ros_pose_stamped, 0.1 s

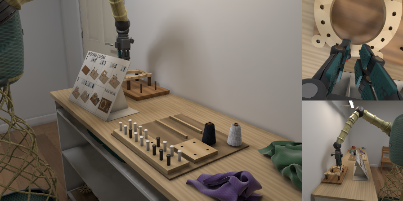R 761 33 175, 0 0 -100, -3 -100 0, 20. Base. Camera -97 -1460 521, 55 77 -33, 81 -58 -1
pose: {position: {x: 0.7609, y: 0.0326, z: 0.1747}, orientation: {x: -1.000, y: 0.017, z: 0.000, w: 0.001}}
gripper: {position: 0.0200}
base: {forward: 0.0000, left: 0.0000, turn_left: 0.000}

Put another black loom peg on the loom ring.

pose: {position: {x: 0.7654, y: -0.0071, z: 0.1938}, orientation: {x: -1.000, y: 0.018, z: 0.000, w: 0.001}}
gripper: {position: 0.0260}
